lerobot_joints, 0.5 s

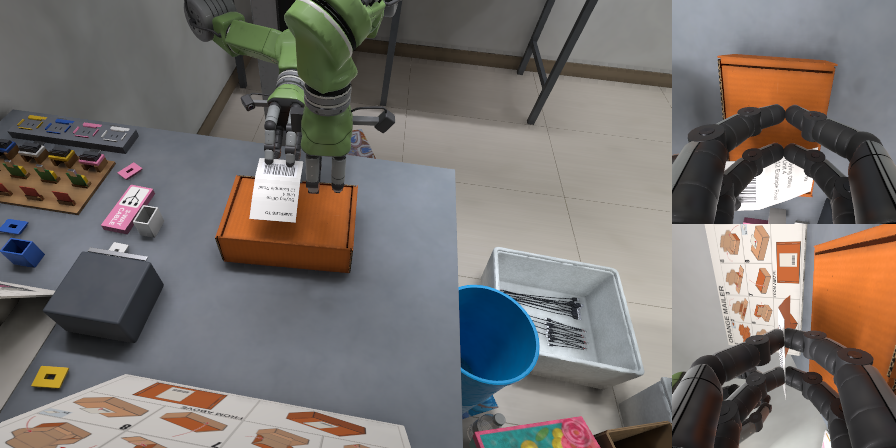R joints -44 -25 31 97 -45 -66 -98, 530 -20 151, 97 -9 -24, -24 2 -97, 0, tips 18 -5 145, 18 5 145, -18 4 145, -18 -5 145. L joints -15 24 59 27 124 143 -45, 597 59 170, -2 1 -100, 100 -7 -2, 0, tips 18 8 145, 18 -7 144, -18 -7 145, -18 7 145. Torso joints 707. Base. Camera 1047 50 634, -62 4 -79, 2 100 3
{"right_j1.pos": -44.1, "right_j2.pos": -25.1, "right_j3.pos": 31.3, "right_j4.pos": 96.7, "right_j5.pos": -45.2, "right_j6.pos": -65.6, "right_j7.pos": -98.4, "right_grip.pos": 0, "right_thumb_x.pos": 18.3, "right_thumb_y.pos": -4.8, "right_thumb_z.pos": 144.6, "right_index_x.pos": 18.4, "right_index_y.pos": 4.6, "right_index_z.pos": 145.2, "right_middle_x.pos": -18.4, "right_middle_y.pos": 4.5, "right_middle_z.pos": 145.4, "right_ring_x.pos": -18.4, "right_ring_y.pos": -5.0, "right_ring_z.pos": 145.4, "left_j1.pos": -15.1, "left_j2.pos": 23.9, "left_j3.pos": 58.5, "left_j4.pos": 26.9, "left_j5.pos": 123.5, "left_j6.pos": 142.9, "left_j7.pos": -45.0, "left_grip.pos": 0, "left_thumb_x.pos": 18.0, "left_thumb_y.pos": 8.0, "left_thumb_z.pos": 145.2, "left_index_x.pos": 18.4, "left_index_y.pos": -7.0, "left_index_z.pos": 144.5, "left_middle_x.pos": -18.4, "left_middle_y.pos": -7.0, "left_middle_z.pos": 144.8, "left_ring_x.pos": -18.4, "left_ring_y.pos": 7.4, "left_ring_z.pos": 144.7, "t1.pos": 706.8, "forward.pos": 0.0, "left.pos": 0.0, "turn_left.pos": 0.0}

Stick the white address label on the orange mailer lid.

{"right_j1.pos": -41.9, "right_j2.pos": -24.2, "right_j3.pos": 32.3, "right_j4.pos": 94.3, "right_j5.pos": -38.3, "right_j6.pos": -65.9, "right_j7.pos": -102.4, "right_grip.pos": 0, "right_thumb_x.pos": 17.9, "right_thumb_y.pos": 24.6, "right_thumb_z.pos": 124.0, "right_index_x.pos": 18.4, "right_index_y.pos": -37.8, "right_index_z.pos": 108.7, "right_middle_x.pos": -18.4, "right_middle_y.pos": -38.4, "right_middle_z.pos": 108.4, "right_ring_x.pos": -18.4, "right_ring_y.pos": 38.1, "right_ring_z.pos": 109.0, "left_j1.pos": -22.0, "left_j2.pos": 39.2, "left_j3.pos": 39.5, "left_j4.pos": 27.1, "left_j5.pos": 130.0, "left_j6.pos": 134.0, "left_j7.pos": -32.8, "left_grip.pos": 4, "left_thumb_x.pos": 18.0, "left_thumb_y.pos": 10.9, "left_thumb_z.pos": 146.5, "left_index_x.pos": 18.4, "left_index_y.pos": -11.0, "left_index_z.pos": 146.4, "left_middle_x.pos": -18.4, "left_middle_y.pos": -11.2, "left_middle_z.pos": 146.4, "left_ring_x.pos": -18.4, "left_ring_y.pos": 10.6, "left_ring_z.pos": 146.3, "t1.pos": 706.9, "forward.pos": 0.0, "left.pos": 0.1, "turn_left.pos": 0.0}
